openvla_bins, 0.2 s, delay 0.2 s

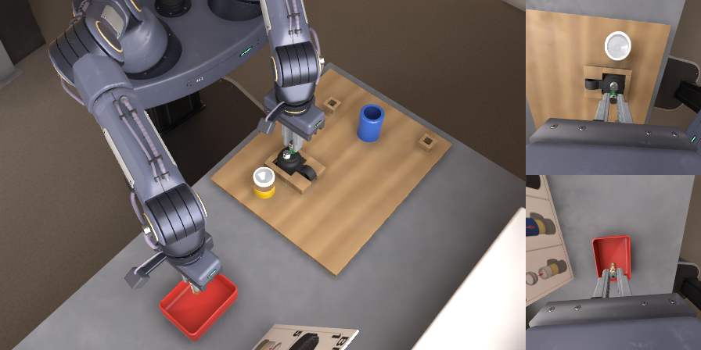R -118 177 1054, 2 54 84, -75 -55 37, 13. L 60 -66 1240, 2 54 84, -75 -55 37, 13. Base. Camera 1844, -2 -54 -84

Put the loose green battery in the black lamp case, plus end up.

128 128 128 128 128 128 19 128 130 131 128 128 128 19 128 128 128
